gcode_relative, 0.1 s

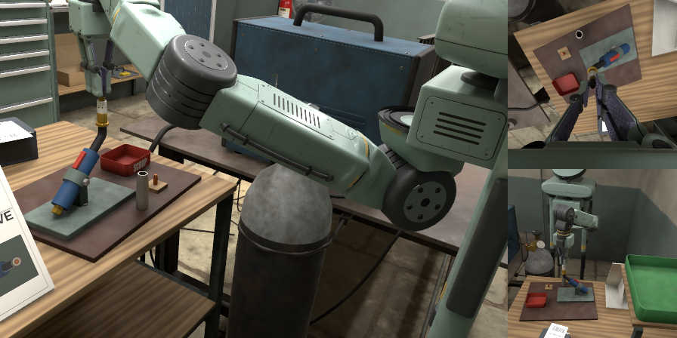R 791 97 250, 0 0 -100, 22 97 0, 11. Camera 126 675 502, 43 -80 -42, -84 -52 12

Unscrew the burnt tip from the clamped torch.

G91 G1 X-0.3 Y0.8 Z0.0 A0.0 B0.0 C5.2 S6.8
